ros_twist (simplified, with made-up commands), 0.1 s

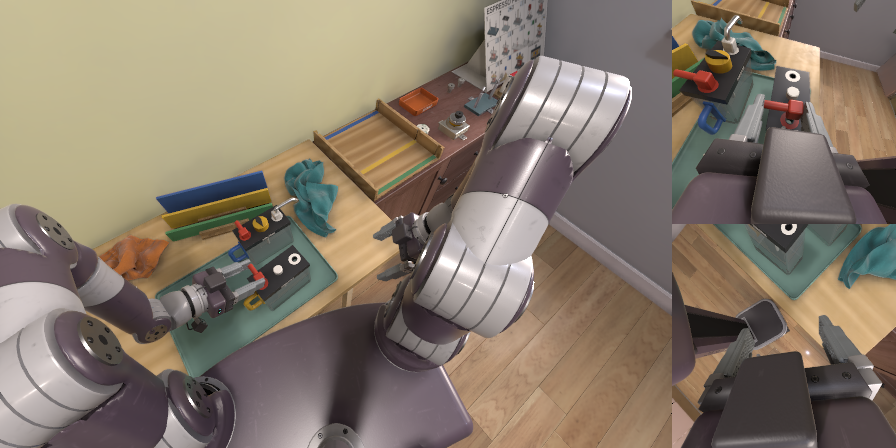R 243 -233 1130, 20 54 -82, 94 -35 0, 94. L 329 69 1083, 31 -84 -44, -94 -34 0, 53. Base. Camera 5 -25 1750, 49 -19 -85, -36 -93 0

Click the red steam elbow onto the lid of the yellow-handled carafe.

right_twist: {linear: {x: 0.000, y: 0.000, z: 0.000}, angular: {x: 0.00, y: 0.00, z: 0.00}}
right_gripper: {position: 0.094}
left_twist: {linear: {x: -0.002, y: 0.000, z: -0.040}, angular: {x: 0.00, y: 0.00, z: 0.00}}
left_gripper: {position: 0.044}
cmd_vel: {linear: {x: 0.000, y: 0.000}, angular: {z: 0.00}}
